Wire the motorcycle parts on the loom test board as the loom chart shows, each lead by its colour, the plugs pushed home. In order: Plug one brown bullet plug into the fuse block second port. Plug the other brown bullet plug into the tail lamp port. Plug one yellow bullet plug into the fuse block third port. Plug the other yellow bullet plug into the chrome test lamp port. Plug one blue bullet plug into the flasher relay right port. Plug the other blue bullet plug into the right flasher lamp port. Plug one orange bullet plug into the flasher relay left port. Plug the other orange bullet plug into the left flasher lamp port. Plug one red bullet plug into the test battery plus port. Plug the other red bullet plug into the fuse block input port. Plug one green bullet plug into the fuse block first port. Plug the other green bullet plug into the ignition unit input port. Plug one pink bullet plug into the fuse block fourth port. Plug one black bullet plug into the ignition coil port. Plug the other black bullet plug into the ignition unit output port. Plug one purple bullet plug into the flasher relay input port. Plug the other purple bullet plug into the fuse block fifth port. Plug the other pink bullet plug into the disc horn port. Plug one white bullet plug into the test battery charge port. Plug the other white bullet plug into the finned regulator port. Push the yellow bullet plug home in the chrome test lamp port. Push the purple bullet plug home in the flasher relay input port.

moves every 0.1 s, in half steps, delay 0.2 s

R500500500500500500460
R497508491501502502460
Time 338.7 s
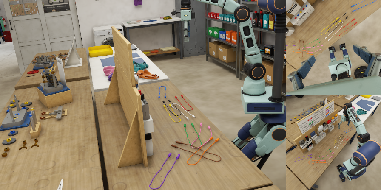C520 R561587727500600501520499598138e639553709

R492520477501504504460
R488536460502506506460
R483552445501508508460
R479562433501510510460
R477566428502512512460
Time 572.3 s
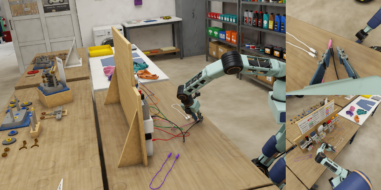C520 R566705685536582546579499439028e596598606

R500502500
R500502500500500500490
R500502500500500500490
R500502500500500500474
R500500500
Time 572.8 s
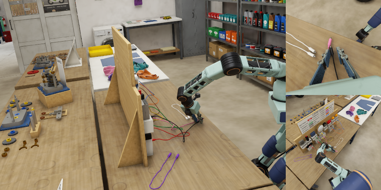C520 R567707685536582546579499439021e596599606

hold
hold
hold
hold
hold
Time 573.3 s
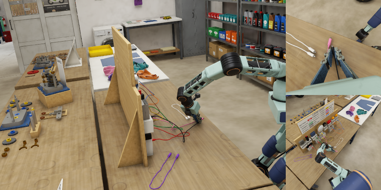C520 R567707685536582546579499439011e596599606

hold
R500480500500498500500
R500460500500494500500
R499450498500484500500
R498450494500474500500
R492452490500468500500
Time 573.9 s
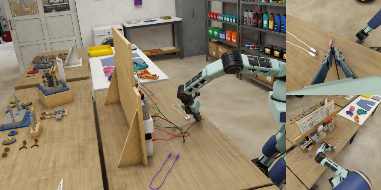C520 R567701685534582547582500442010e599593604

R487456488502464499500
R484460484502464499500
R479460484500464500500
R477464483500466500500
R474466480500464500500
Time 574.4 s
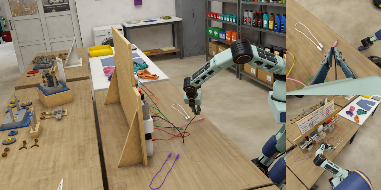C520 R563689682517582555596500471010e609580597

R473468478502464499500
R474470480502464499500
R471472478500464500500
R471474478500464500500
R469474477500464500500
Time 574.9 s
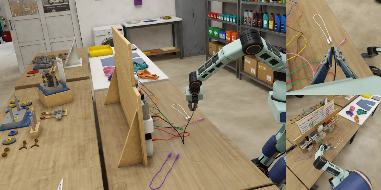C520 R556680676497581558600499506010e618570595

R469476477500466500500
R469476477500466500500
R469476479500464500500
R469478479498464501500
R467478478498464501500
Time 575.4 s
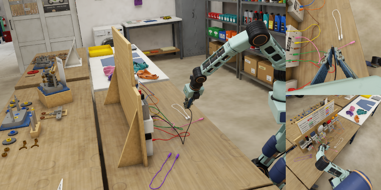C520 R548673670478581554592499539010e625561598

R467478480500464500500
R467480480500464500500
R466480480500464500500
R465478478500464500500
R465478478498462501500
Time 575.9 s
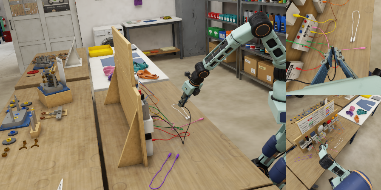C520 R539667664461582543574499568010e629554608

R465480478498464501500
R466480480500464500500
R465482478500464500500
R463482479498464501500
R464482481498464501500
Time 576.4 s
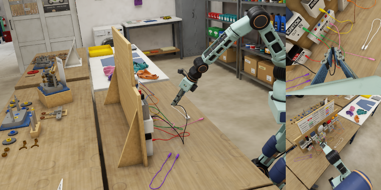C520 R529661658449582528546499589010e631548623

R462484482498462501500
R461486480500462500500
R459488480500464500500
R459490480498464501500
R457494481498462501500
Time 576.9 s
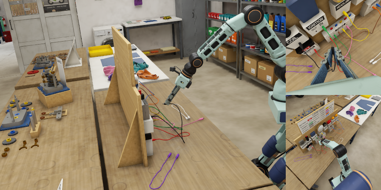C520 R518657652443582509513498599010e629549642

R456500484498464501500
R452512483498472501500
R452522485498480501500
R463524490
R475520494501498502500
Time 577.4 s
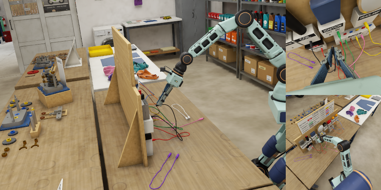C520 R506658647444582491482499598010e621558658

R488512496501500502500
hold
hold
hold
R482500504
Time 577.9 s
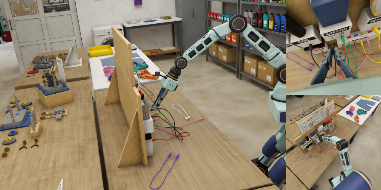C520 R501661646444582489480499598010e618561658

R468500507
R467502503
R477500500
R482498498
R484498497
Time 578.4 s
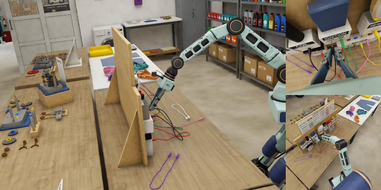C520 R496661647444582489480499598010e613565658

R484500497
R482498496
R477498495
R475498494
hold
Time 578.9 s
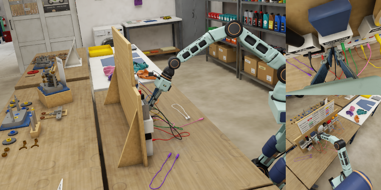C520 R492661646445583489480499598010e611568657

hold
hold
R495498498
R504500499
R506500500
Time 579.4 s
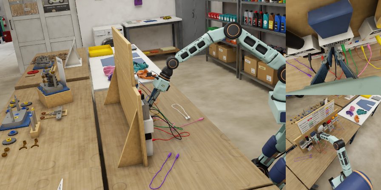C520 R491661646445583490480499598010e610568657

hold
hold
R504498499499500498518
hold
hold
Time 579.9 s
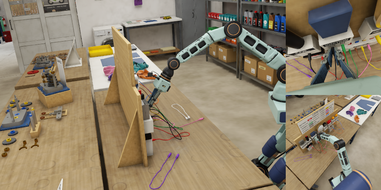C520 R491661646444582489480499598011e611568657

hold
R503500501
R516488503
R530474502500502500500
R542472492502512499500
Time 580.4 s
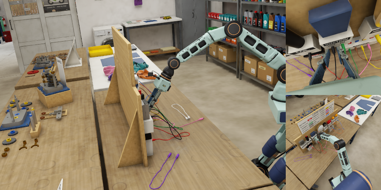C520 R493660646444582489480499598029e612566657

R547482477501524496500
R542494462501534496500
R534504458501538496500
R528510454500538494500
R525512455500538494500
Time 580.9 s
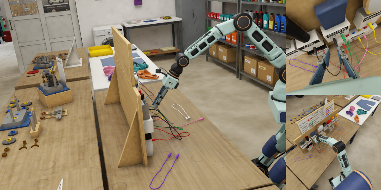C520 R504656640445583502503500600029e620555641

R522512454501538496500
R521514452500538494500
R519516453500538494500
R518520455499538496500
R518522454499538496500
